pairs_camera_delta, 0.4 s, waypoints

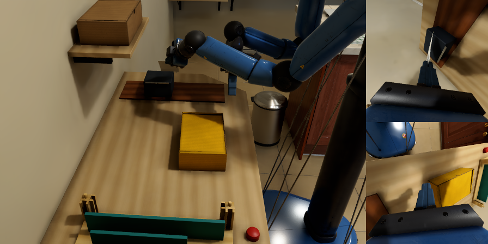R 184 -111 1254, -2 99 12, -4 12 -99, 0. L -53 -240 1316, -42 12 90, -5 99 -16, 0. Base. Camera 755, 0 -82 -57

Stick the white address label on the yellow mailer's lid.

R: position x=-4 y=+1 z=-3 rotation rx=+0.1 ry=+0.0 rz=+0.0 grip=+1 | L: position x=+56 y=+84 z=-114 rotation rx=+4.3 ry=-0.5 rz=-0.8 grip=+1 | base forward=+0 left=+0 turn_left=+0.0
